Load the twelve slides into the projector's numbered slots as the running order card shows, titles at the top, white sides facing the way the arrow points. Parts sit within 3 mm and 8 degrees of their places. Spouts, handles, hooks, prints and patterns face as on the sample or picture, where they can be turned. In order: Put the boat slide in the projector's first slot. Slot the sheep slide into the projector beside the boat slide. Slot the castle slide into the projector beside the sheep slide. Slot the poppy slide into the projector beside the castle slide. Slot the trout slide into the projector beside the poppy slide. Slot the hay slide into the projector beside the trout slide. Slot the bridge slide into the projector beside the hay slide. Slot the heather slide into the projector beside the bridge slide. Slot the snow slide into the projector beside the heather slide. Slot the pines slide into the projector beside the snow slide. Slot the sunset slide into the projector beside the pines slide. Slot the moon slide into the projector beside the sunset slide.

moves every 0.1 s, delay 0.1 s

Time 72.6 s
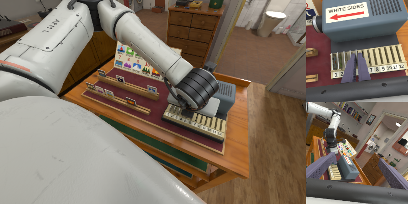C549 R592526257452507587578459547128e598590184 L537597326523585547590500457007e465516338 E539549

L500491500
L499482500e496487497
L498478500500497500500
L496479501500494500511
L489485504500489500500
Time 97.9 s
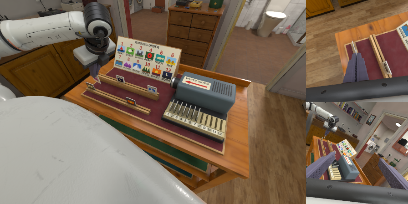C549 R592526257452507587578459547128e598590184 L438581361457584533561500579001e396531319 E539549

L542497485500515500500e522475516
L548500482500515500500
L550501482500515500500
L550501482499515500500
L551501481499515499500e541472516
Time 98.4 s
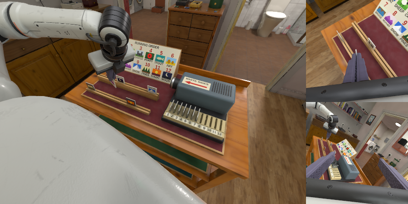C549 R592527257452507587578459547128e598591184 L462580352467583545581500559001e412516329 E539549

L551501481499515499500e543470512
L550500481499515499500e544475509
L551500482499515499500e545480507
L551500482500515499500e546484505
L551500481500515499500e545487503
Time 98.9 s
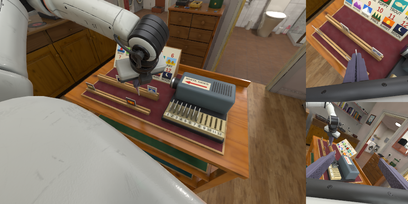C549 R592527257452507587578459547128e598590184 L490580342481584552594501534001e438503334 E539549

L551500481499515499500e543490500
L550500482499515499500e541493498
L550500482500516499500e540495496
L550500481500516499500e539497495
L550500481499515500500e537498493
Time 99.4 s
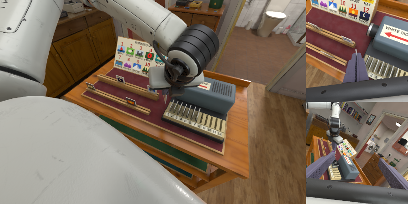C549 R592527257452507587578459547128e598590184 L517580332497583555600500505001e462499332 E539549

L549500482500515500500e534501493
L548500482500516499500e531507495
L543501484500516499500
L535503487500515499500
L526507490500515499500
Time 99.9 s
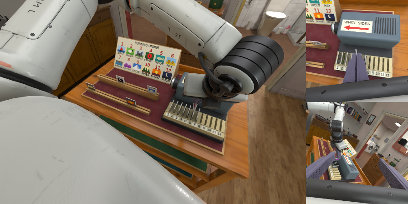C549 R592527257452507587578459547128e598591184 L543580322512584553597501477001e478502329 E539549

L516516494499514499500
L508521498500511499500
L503519499500508500500
L501512499
L500506500500502500500
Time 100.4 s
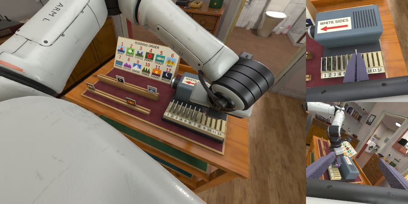C549 R592527257452507587578459547128e598591184 L549589320523584549590500457001e479507331 E539549

hold
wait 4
L499500500
hold
hold
hold
